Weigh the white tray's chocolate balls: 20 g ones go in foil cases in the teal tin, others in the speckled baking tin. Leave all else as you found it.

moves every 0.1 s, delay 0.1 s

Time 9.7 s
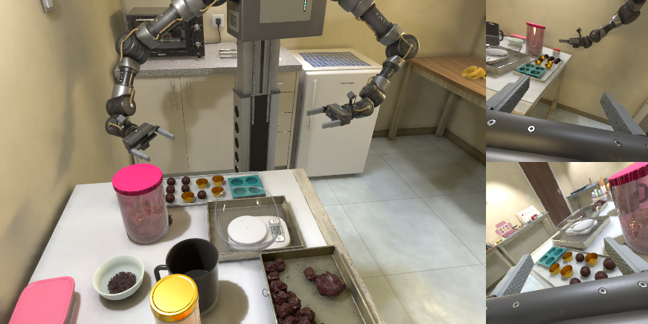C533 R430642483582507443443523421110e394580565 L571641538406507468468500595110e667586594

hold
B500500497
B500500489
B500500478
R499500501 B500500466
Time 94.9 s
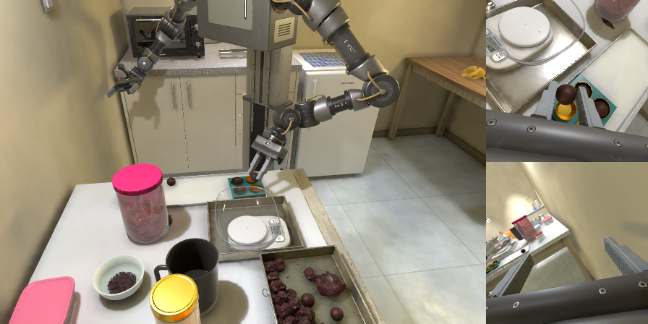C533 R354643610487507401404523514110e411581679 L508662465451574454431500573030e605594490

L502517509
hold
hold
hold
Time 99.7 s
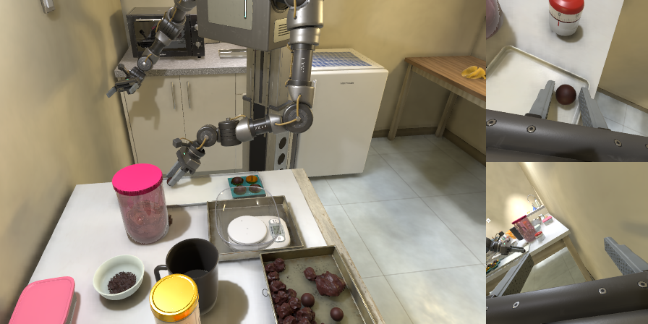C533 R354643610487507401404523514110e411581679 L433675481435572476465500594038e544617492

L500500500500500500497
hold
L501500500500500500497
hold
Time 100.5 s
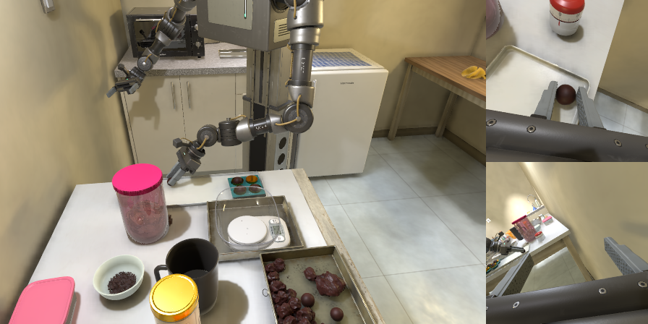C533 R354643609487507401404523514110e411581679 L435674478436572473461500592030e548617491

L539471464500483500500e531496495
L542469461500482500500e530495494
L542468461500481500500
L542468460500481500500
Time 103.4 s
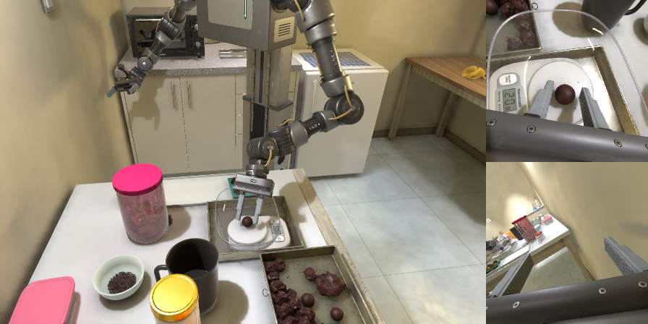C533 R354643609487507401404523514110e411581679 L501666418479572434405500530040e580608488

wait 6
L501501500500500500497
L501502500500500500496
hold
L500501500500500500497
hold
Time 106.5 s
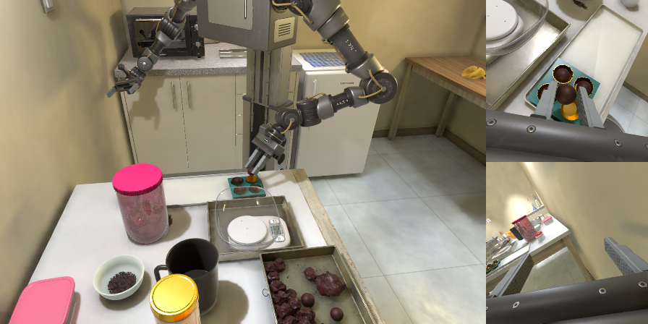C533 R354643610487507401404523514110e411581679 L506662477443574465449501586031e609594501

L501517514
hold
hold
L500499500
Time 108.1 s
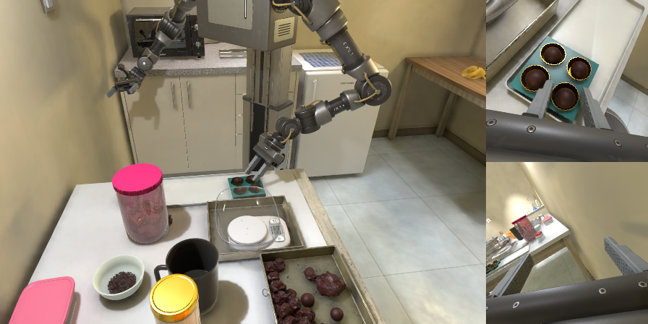C533 R354643609487507401404523514110e411581679 L506672482441574468452500588043e608597506

hold
L499485498499499501500
L496470496498499502500
L490457489497498504500
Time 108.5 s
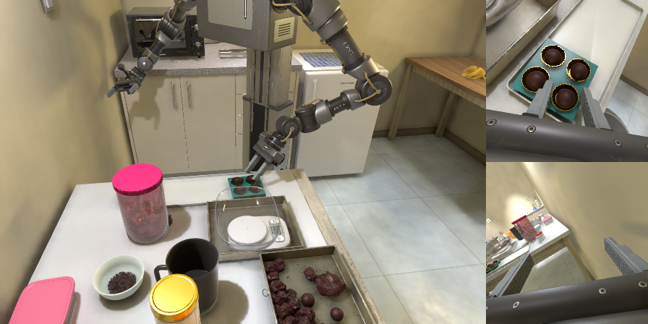C533 R354643609487507401404523514110e411581679 L506669482441574467451500587043e608597506

L483455482497498505540
L477456475497498505540
L474460471497498505540
L474466471498498504540
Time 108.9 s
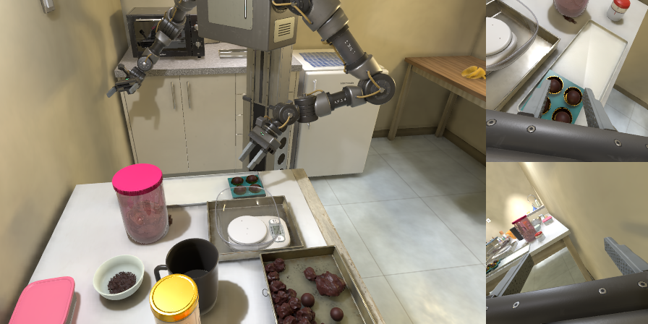C533 R354643610487507401404523514110e411581679 L498651473437568462449501586064e607596500

L476472474498498504540
L481478480498499503531
L486484485
L492490492
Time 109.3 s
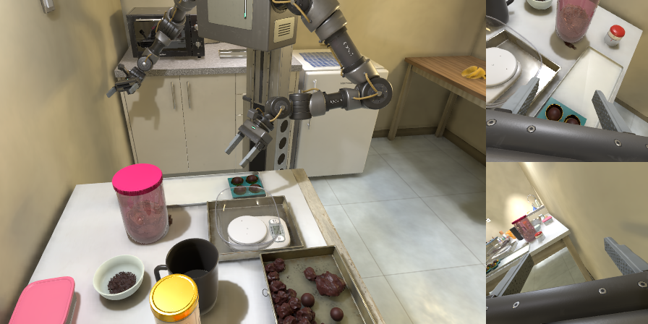C533 R354643609487507401404523514110e411581679 L491642466436565460447500585085e603597494

L497496496500500501500
hold
hold
hold
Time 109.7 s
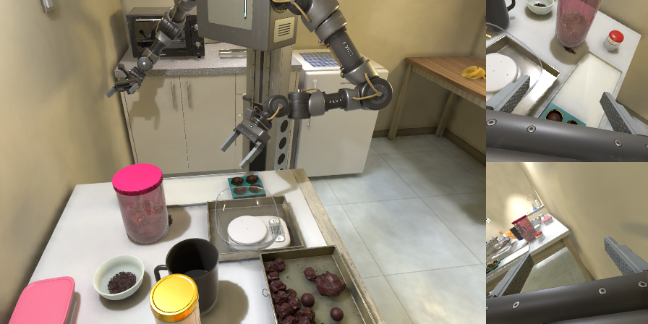C533 R354643609487507401404523514110e411581679 L490641464435564460447500585110e602597492

hold
hold
hold
hold
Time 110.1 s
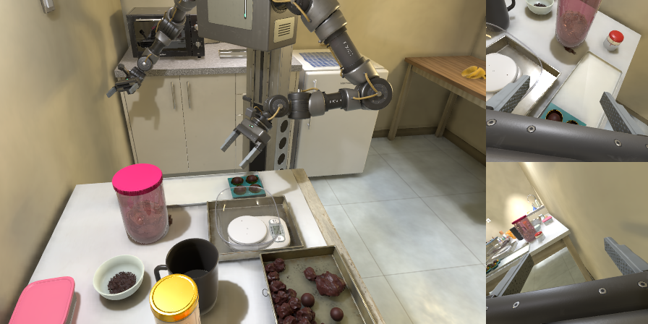C533 R354643609487507401404523514110e411581679 L490641464435564460447500585110e602597492

hold
hold
hold
hold
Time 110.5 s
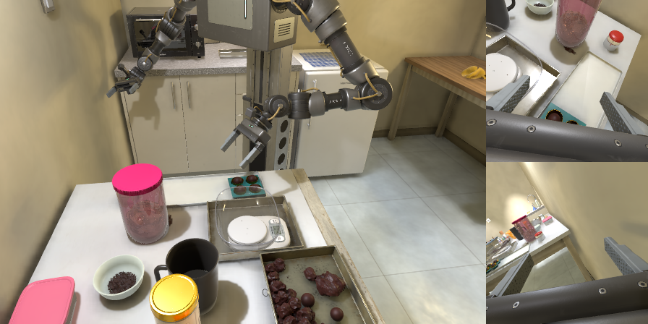C533 R354643609487507401404523514110e411581679 L490641464435564460447500585110e602597492

done
